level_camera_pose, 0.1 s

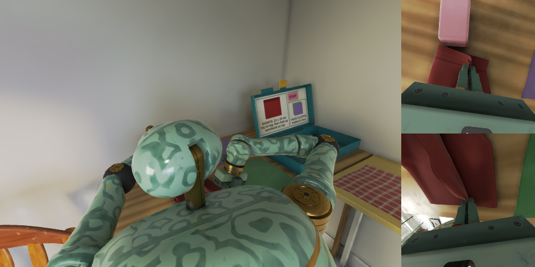R 44 514 554, -31 94 -15, 84 34 43, 4. L -135 510 770, -28 89 37, 88 8 48, 5. Base. Camera 544, -3 40 92, 100 8 0
R511628389469594485584534543004 L466628443472589537588508548005 B500500500

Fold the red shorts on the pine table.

R511628389469594485584534543011 L466628443472589537588508548015
